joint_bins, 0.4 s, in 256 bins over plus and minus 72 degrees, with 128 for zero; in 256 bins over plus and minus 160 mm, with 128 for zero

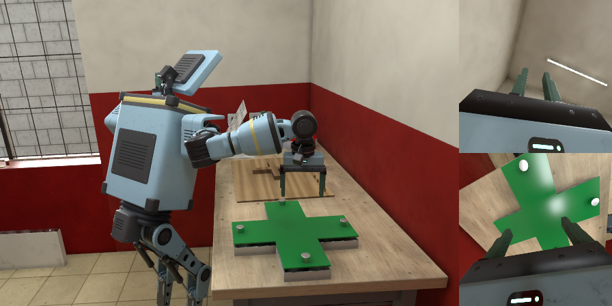R joints 104 147 -71 86 -84 105 92, -76 -727 200, -1 0 -100, -50 87 0, 100. L joints 54 -10 25 137 -59 23 133, 344 346 479, 7 4 100, -87 -49 8, 30. Torso joints 440. Base. Camera -912 -1116 635, 75 59 -32, 60 -80 -5

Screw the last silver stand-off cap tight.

141 129 138 129 117 144 121 232 128 129 128 128 128 127 128 70 127 128 128 128
